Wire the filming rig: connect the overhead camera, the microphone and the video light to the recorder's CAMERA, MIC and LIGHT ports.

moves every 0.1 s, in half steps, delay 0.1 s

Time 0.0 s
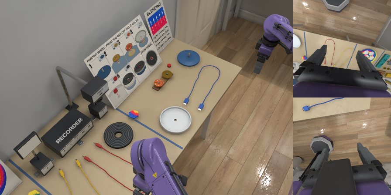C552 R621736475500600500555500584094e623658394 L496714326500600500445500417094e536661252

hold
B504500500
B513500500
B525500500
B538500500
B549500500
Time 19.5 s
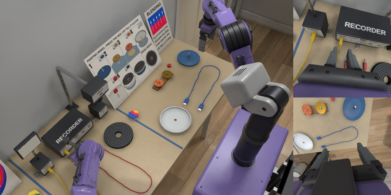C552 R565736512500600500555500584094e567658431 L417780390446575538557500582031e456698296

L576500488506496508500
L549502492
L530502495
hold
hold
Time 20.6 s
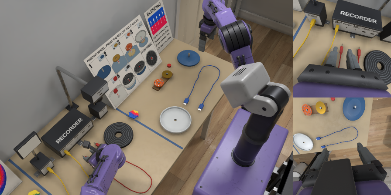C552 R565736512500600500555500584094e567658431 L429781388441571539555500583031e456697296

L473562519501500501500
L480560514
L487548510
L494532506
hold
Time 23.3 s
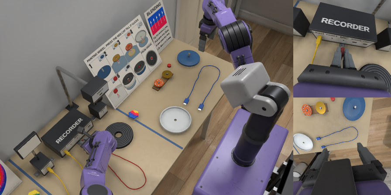C552 R565736512500600500555500584094e567658431 L420786407443571542559500581012e457704312

L489500506
L485500510
L483500512
L483500512
L483500512
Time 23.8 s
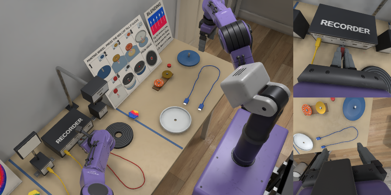C552 R565736512500600500555500584094e567658431 L418786409443571542559500581012e457705313

L483498512
L482498513
L480498514
L479498516
L478498517
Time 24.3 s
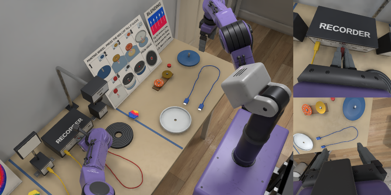C552 R565736512500600500555500584094e567658431 L416786411443571541559500581012e457706315

L475498517
hold
L483500512
L492500503
L500500497
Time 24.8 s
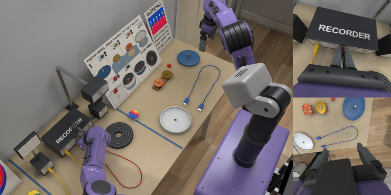C552 R565736512500600500555500584094e567658431 L415786412444572541559500581012e458707317

L503500494
hold
L503498497
hold
hold
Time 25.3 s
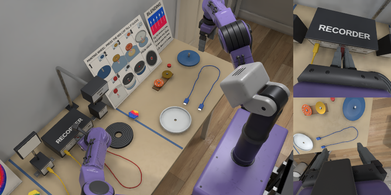C552 R565736512500600500555500584094e567658431 L415786412443571542559500581012e457706316

hold
L503498497500500500516
hold
hold
hold
L508494494
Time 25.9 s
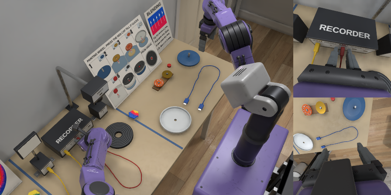C552 R565736512500600500555500584094e567658431 L415785411443571542559500581028e457706315

L524484484
L552472473
L580468467500498500500
L600472466500494500500
L610482473
